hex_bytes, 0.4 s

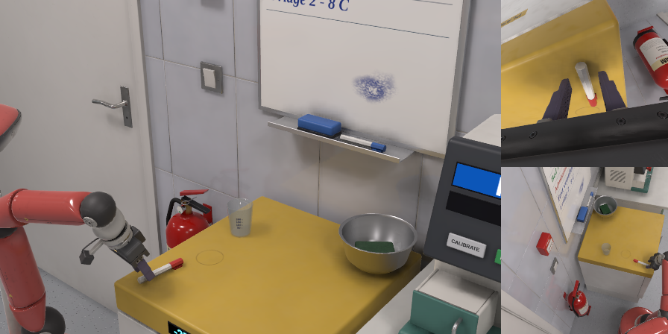R -272 898 1339, 32 91 28, -66 0 75, 40. Camera 1809, -1 43 90, 100 2 0

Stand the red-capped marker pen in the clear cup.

81380788E800800800A25
